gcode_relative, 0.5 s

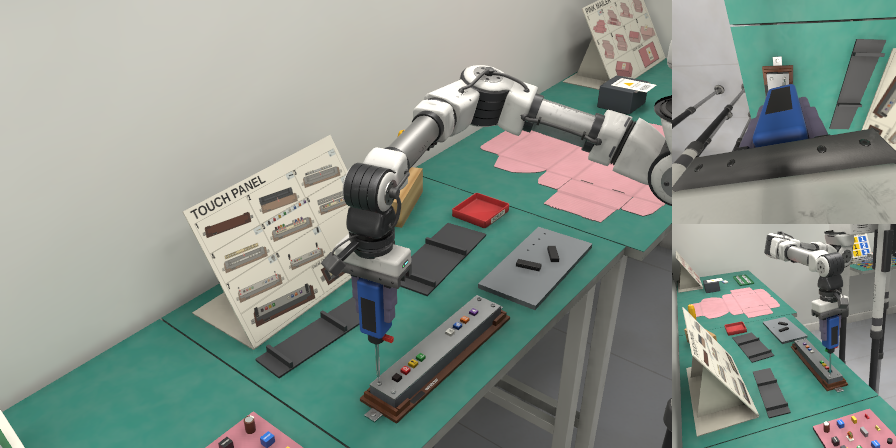R 526 470 204, 0 0 -100, 98 19 0, 42. Base. Camera -88 1146 919, 61 -60 -52, -73 -69 -6

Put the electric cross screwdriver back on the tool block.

G91 G1 X23.6 Y-31.5 Z20.3 A0.0 B0.0 C0.0 S31.9
